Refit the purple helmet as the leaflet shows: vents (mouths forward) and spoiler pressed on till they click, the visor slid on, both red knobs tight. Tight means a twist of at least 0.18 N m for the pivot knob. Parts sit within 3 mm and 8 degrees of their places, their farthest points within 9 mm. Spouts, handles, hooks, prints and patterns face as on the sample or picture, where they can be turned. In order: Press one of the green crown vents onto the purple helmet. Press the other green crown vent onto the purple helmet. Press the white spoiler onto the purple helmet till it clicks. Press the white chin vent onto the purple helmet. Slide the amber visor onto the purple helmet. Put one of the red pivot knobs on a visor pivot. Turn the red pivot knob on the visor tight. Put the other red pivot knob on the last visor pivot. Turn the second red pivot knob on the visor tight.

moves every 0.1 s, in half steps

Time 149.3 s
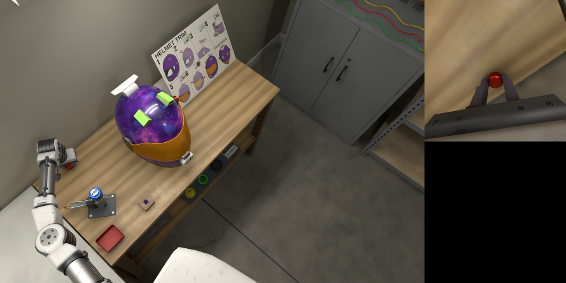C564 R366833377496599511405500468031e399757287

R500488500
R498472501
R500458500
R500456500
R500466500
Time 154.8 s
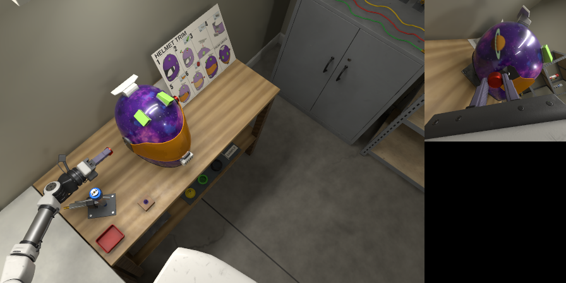C564 R417794377566513574536408485031e379755249

R541484491518530520500
R535484489517526518500
R532488491514524513500
R522490495509516509500
R514494497506510506500
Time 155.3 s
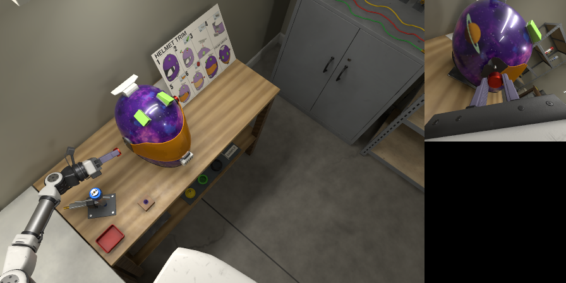C564 R426790375579515560543417465031e380752254

R505496497504504503500
hold
hold
R500500500500500500500
hold
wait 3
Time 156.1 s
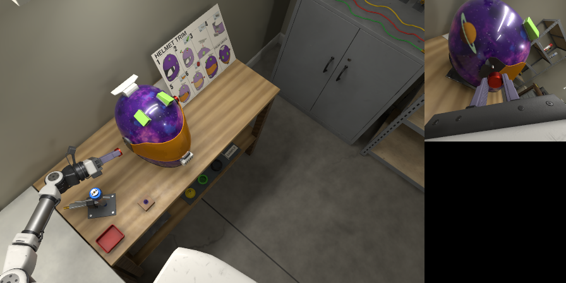C564 R426790375580515559543418463031e380752255

R504500511503494498500
R509498520506488494500
R513498527508484493500
R514498529506484494500
R515498523504490495500
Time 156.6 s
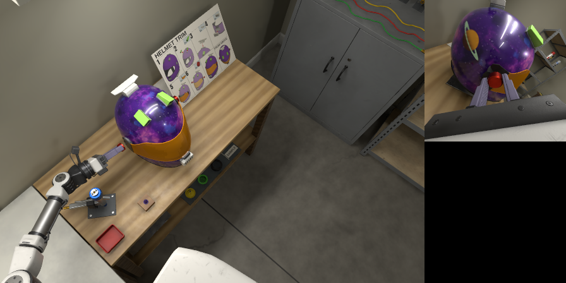C564 R429789380573509567544418463031e381758254

R512500514e504504511
R508502507e502496508
R506504503e501498502
R508504502
R506504503
